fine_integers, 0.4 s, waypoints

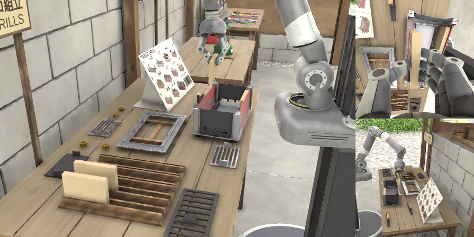R 405 -338 285, -8 2 -100, -99 12 9, 13, tips 0 -18 175, 30 17 177, 0 18 178, -30 18 177. Base. Camera 367 1271 724, 11 -90 -41, -99 -12 1
40471,-33788,28523,20491,-23120,-1082,1275,0,-1848,17485,3035,1747,17732,0,1757,17756,-3034,1772,17732,0,0,0

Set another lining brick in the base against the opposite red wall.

39853,-36383,23435,19584,-23913,-994,0,0,660,16283,3034,255,17166,0,253,17188,-3034,287,17144,-2,0,4
